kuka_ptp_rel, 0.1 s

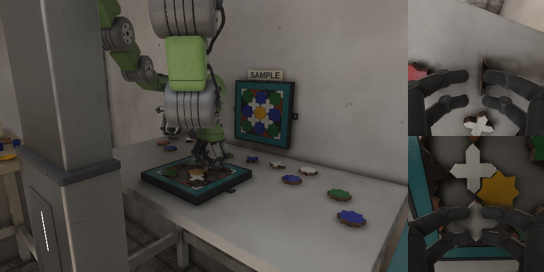R joints -35 -26 29 94 139 120 85, 309 -36 42, 0 0 -100, 0 100 0, 12, tips 18 -14 130, 18 14 130, -18 14 130, -18 -14 130. L joints 27 29 10 43 30 -99 -160, 542 427 24, 0 0 -100, 96 28 0, 17, tips 18 16 131, 18 -17 131, -18 -17 131, -18 16 131. Torso joints 842. Base. Camera -310 -590 362, 70 66 -25, 68 -73 -1

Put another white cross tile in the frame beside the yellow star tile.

R: PTP_REL {A1 0.03, A2 -0.01, A3 -0.08, A4 0.00, A5 0.08, A6 -0.14, A7 0.05}
R: GRIP(0.0)
L: PTP_REL {A1 0.01, A2 0.64, A3 -0.48, A4 -0.60, A5 -0.26, A6 0.58, A7 -0.26}
L: GRIP(17.0)
